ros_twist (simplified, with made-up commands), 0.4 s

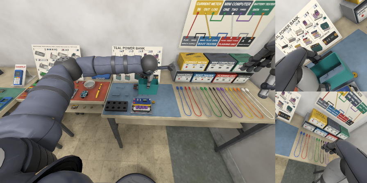R 445 -192 439, 0 0 -100, 100 0 0, 96, tips 15 -12 123, 21 106 124, 4 106 125, -13 107 122, -28 104 102. L 601 135 200, 1 0 -100, -95 -32 -1, 52, tips 15 -14 124, 24 -80 125, 6 -80 125, -10 -43 56, -22 -41 51. Base. Camera 126 28 617, 66 24 -71, 34 -94 0

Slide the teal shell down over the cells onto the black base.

right_twist: {linear: {x: 0.000, y: 0.000, z: 0.000}, angular: {x: 0.00, y: 0.00, z: 0.00}}
right_gripper: {position: 0.096}
right_thumb: {thumb_x: 0.000, thumb_y: 0.000, thumb_z: 0.000}
right_index: {index_x: 0.000, index_y: 0.000, index_z: 0.000}
right_middle: {middle_x: 0.000, middle_y: 0.000, middle_z: 0.000}
right_ring: {ring_x: 0.000, ring_y: 0.000, ring_z: 0.000}
right_little: {little_x: 0.000, little_y: 0.000, little_z: 0.000}
left_twist: {linear: {x: -0.126, y: 0.035, z: 0.000}, angular: {x: -0.02, y: 0.01, z: -0.02}}
left_gripper: {position: 0.037}
left_thumb: {thumb_x: 0.000, thumb_y: 0.000, thumb_z: 0.000}
left_index: {index_x: 0.000, index_y: 0.000, index_z: 0.000}
left_middle: {middle_x: 0.000, middle_y: 0.000, middle_z: 0.000}
left_ring: {ring_x: 0.000, ring_y: 0.000, ring_z: 0.000}
left_little: {little_x: 0.000, little_y: 0.000, little_z: 0.000}
cmd_vel: {linear: {x: 0.000, y: 0.000}, angular: {z: 0.000}}
